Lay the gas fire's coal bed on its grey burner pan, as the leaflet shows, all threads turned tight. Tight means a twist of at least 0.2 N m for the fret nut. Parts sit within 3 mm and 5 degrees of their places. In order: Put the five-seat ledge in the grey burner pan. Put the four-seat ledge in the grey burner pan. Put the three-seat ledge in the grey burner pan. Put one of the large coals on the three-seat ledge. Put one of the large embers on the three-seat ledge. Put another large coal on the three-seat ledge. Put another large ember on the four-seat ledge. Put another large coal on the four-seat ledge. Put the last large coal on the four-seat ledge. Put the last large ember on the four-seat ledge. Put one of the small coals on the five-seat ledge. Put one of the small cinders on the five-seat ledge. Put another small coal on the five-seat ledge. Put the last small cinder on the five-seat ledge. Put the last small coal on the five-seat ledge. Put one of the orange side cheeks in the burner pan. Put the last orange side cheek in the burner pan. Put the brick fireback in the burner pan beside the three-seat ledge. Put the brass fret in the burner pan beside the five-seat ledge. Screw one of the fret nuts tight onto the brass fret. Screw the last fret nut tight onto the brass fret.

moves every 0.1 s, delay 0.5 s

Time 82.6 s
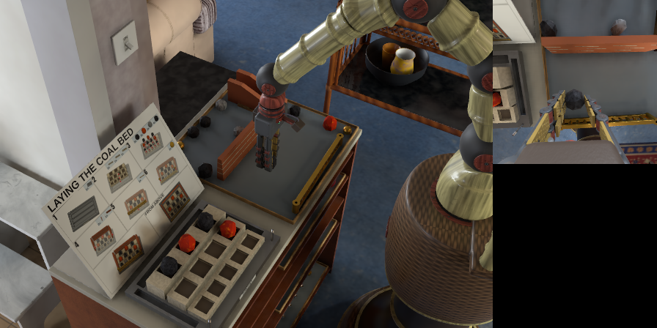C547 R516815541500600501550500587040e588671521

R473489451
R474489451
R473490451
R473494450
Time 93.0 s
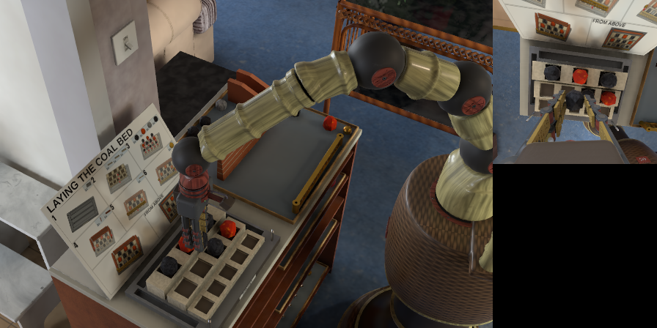C547 R474808468500600501535499594039e565686488

hold
hold
R501499500
hold
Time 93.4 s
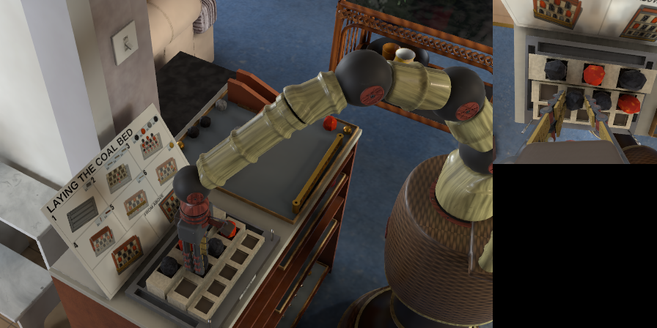C547 R474822464500600500535500594039e560693484

hold
hold
R502502500
R502506501
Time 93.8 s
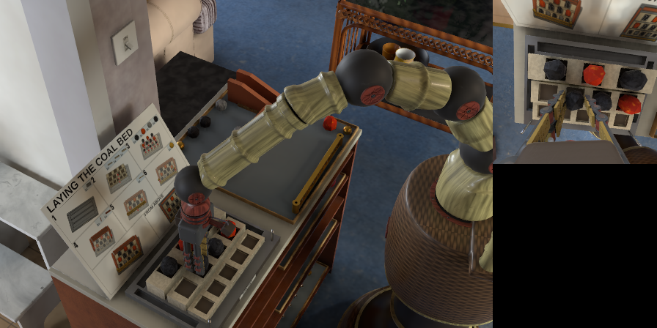C547 R474822464500600500535500594039e560694484

R502507501
R501503501
hold
hold
hold
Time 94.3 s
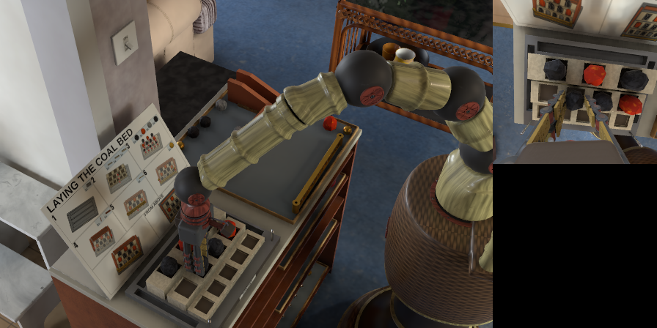C547 R474823464500600500535500594039e560694484

hold
hold
hold
R501498501500499500510
R501498501500499500508
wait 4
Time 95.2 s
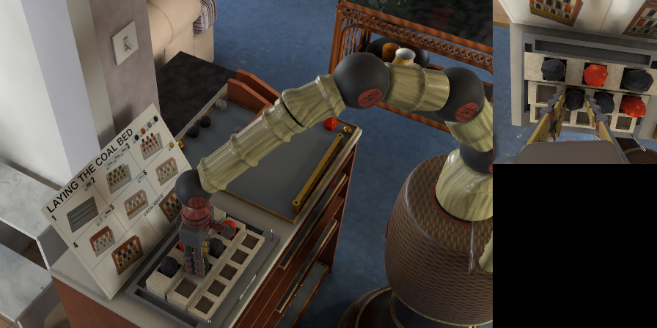C547 R474825464500600500535500594039e559695484

R502489501
R502475501
R507463509
R517461522500498500500
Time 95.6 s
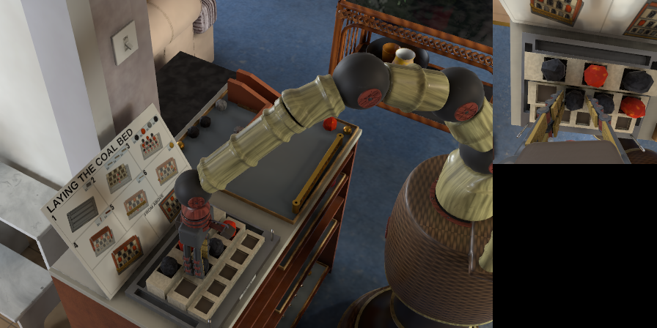C547 R474825464500600500534500594048e559695484

R525469535499495500500
R530481543499494500500
R532493547500493500500
R533500547501493499500
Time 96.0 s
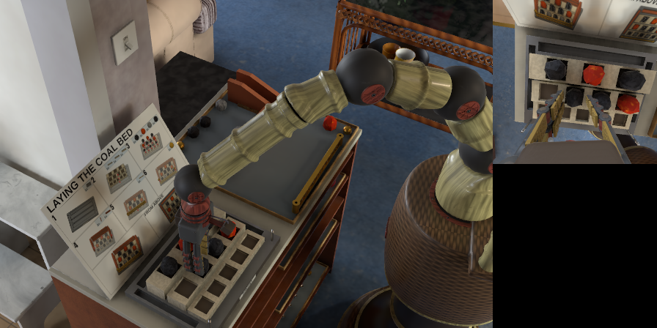C547 R474819464500600500534500594048e560693484

R533502547501493499500
R534503547500493499500
R534502548500493500500
R534502548501493500500
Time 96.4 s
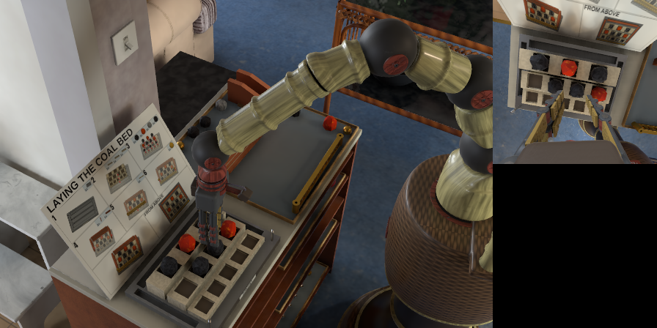C547 R484809479499600499528501596048e570681492

R533502547501493499500
R533503547501493499500
R533503547501493500500
R534502547501493500500
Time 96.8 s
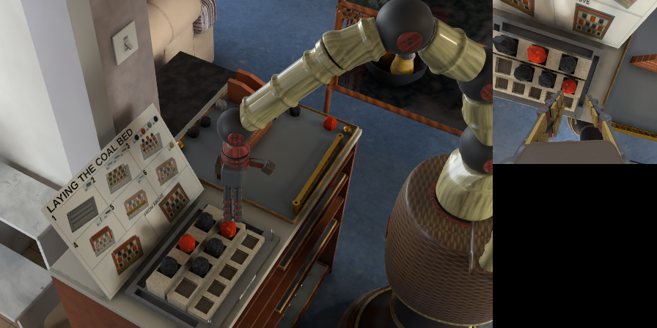C547 R497810499499600499518501598048e578675501

R534502547500493499500
R534503547500493499500
R532503548501493500500
R533503547501494500500
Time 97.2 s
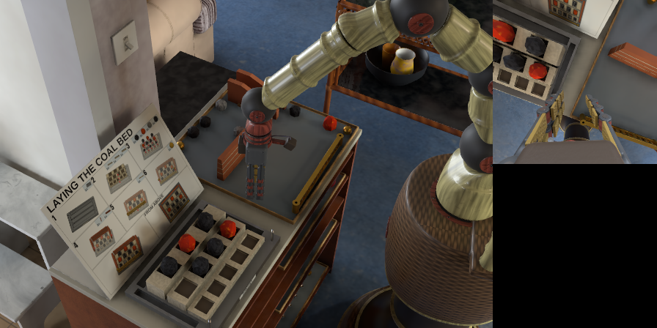C547 R510812518499600499508501600048e586671509

R533502547501494499500
R533503547501493499500
R532503548501493500500
R533503548501493500500
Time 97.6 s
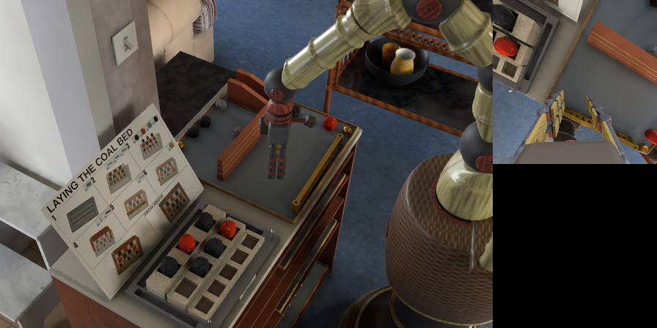C547 R523814538499600499497501600048e593669517

R533502547501493499500
R533502547501493499500
R532502547501493500500
R532503547501493500500
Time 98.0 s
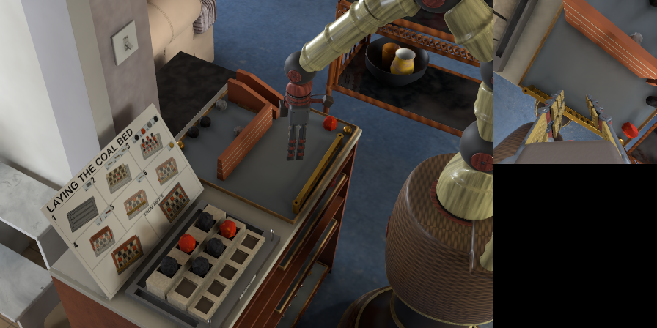C547 R536815557499600499488501599048e598668525

R532503547501493499500
R532504547501493499500
R528506542501494500500
R523508532501496500500
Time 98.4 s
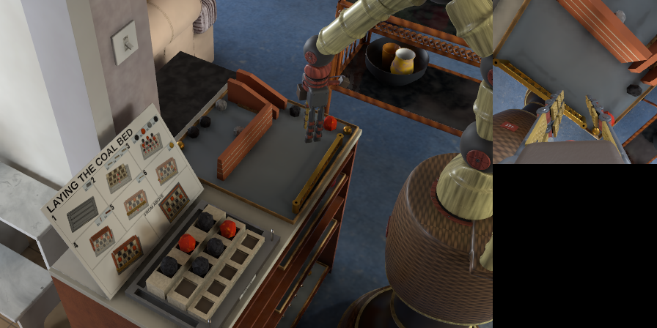C547 R549817577499600499478501598048e603668534

R514506520
hold
hold
R499498499
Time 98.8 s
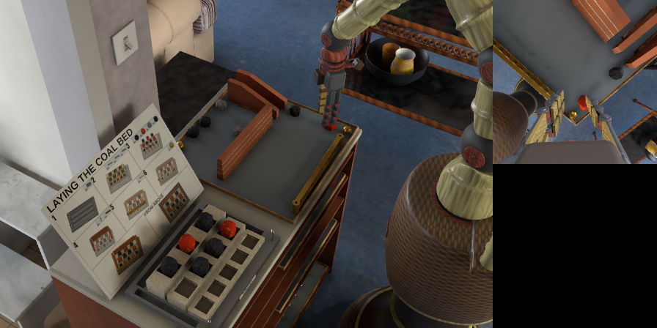C547 R562819596499600499468501595048e607671544

hold
hold
hold
R500499498
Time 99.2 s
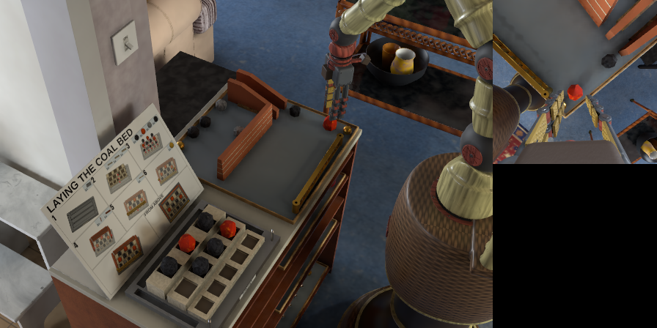C547 R567822604499600499466501594048e609673550

hold
hold
hold
R500512500500499500507
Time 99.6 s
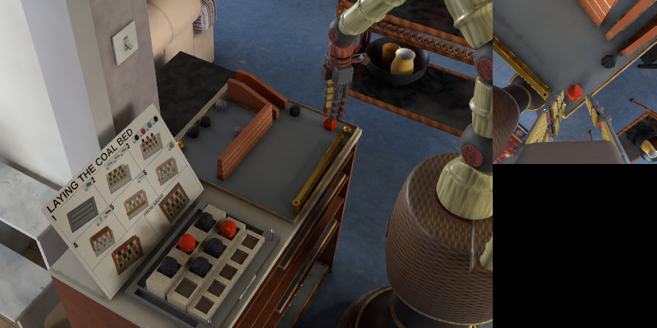C547 R566822604500600499466501594048e609673550

R500526500
R501532499
R501524499501500500500
R501512498
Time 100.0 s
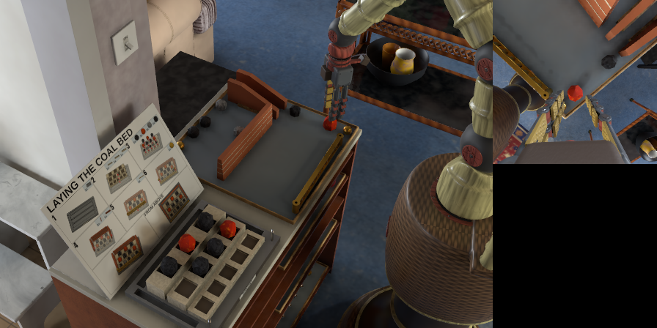C547 R566822603500600499466500594048e608673549

hold
hold
hold
hold
